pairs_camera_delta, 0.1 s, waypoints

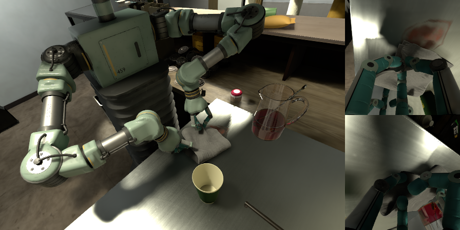R 34 135 727, 48 44 76, 60 -80 9, 9, tips 0 0 146, 16 9 108, -16 9 109. L 124 49 767, 28 83 48, 96 -23 -16, 7, tips 0 12 143, 8 -5 143, -10 -7 142. Camera 1519, -15 -72 -68

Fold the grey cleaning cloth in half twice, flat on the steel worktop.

R: position x=-1 y=+3 z=+3 rotation rx=-0.1 ry=-0.3 rz=+0.4 grip=+7 thumb thumb_x=+0 thumb_y=-12 thumb_z=+5 index index_x=+0 index_y=+0 index_z=+0 middle middle_x=+0 middle_y=+0 middle_z=+0 | L: position x=+1 y=+1 z=+1 rotation rx=+0.2 ry=-0.1 rz=+0.1 grip=+3 thumb thumb_x=+0 thumb_y=-18 thumb_z=-11 index index_x=-23 index_y=+13 index_z=-18 middle middle_x=+24 middle_y=+15 middle_z=-18
